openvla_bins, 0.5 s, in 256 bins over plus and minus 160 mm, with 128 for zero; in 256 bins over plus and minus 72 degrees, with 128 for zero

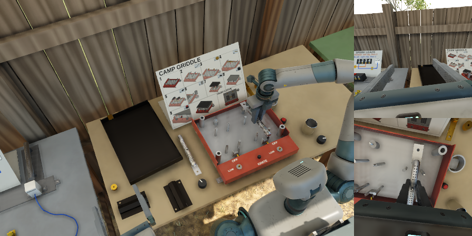R 360 4 1373, 5 57 82, 90 -38 21, 21. L -191 256 953, -44 -68 59, 88 -46 14, 128. Base. Camera 1239, -5 -57 -82

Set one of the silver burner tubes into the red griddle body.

128 131 130 128 129 129 34 128 128 128 128 128 128 255 128 128 128
